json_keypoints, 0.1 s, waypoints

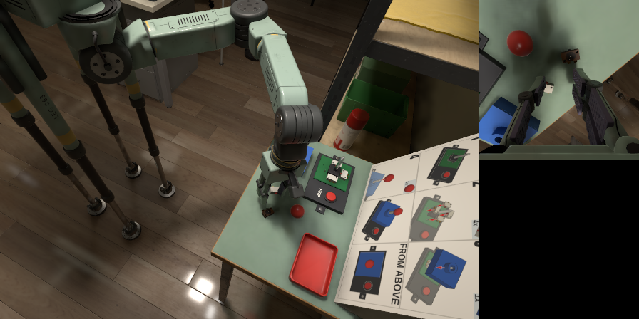R 712 -5 45, 0 0 -100, -70 -72 0, 42. Base. Camera 757 -349 617, -23 55 -80, 87 49 8
{"arm": {"points": [711.3, -4.7, 165.1, 733.2, 16.9, 45.0, 689.9, -27.4, 45.1]}, "base": [0.0, 0.0, 0.000]}

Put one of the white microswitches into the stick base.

{"arm": {"points": [709.3, 19.9, 168.4, 734.3, 37.8, 48.3, 684.3, 1.2, 48.4]}, "base": [-0.1, 0.2, 0.000]}
